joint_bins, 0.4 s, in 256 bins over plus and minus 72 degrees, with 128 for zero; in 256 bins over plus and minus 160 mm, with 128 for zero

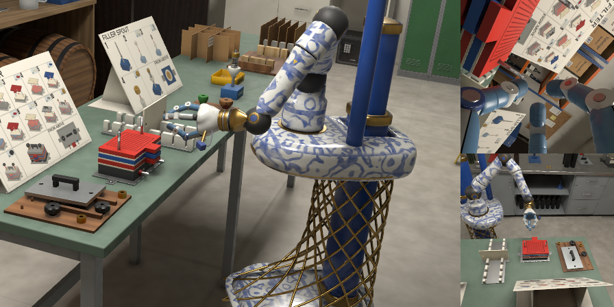R joints -83 45 -37 115 -77 57 148, 520 204 1012, 85 -51 -17, 17 -4 98, 21, tips 0 -20 146, 16 10 146, -15 9 146. Torso joints 528. Base. Camera 775 1931 1635, -23 -90 -38, -97 21 8

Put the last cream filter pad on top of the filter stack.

141 98 126 136 131 107 102 42 128 128 128 128 128 128 128 128 128 128 128 128 128
